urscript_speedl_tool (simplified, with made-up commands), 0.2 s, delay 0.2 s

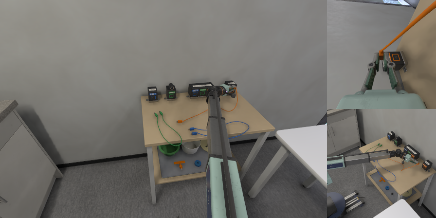R 525 585 1028, 84 13 52, -7 99 -14, 11. Base. Camera 709, 0 61 79, 100 0 0

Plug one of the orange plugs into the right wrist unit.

speedl(in_tool([-0.012, 0.021, 0.034, 0.08, -0.10, 0.08]), a=5)
rq_move(254)
set_base([0.000, 0.000, 0.00])
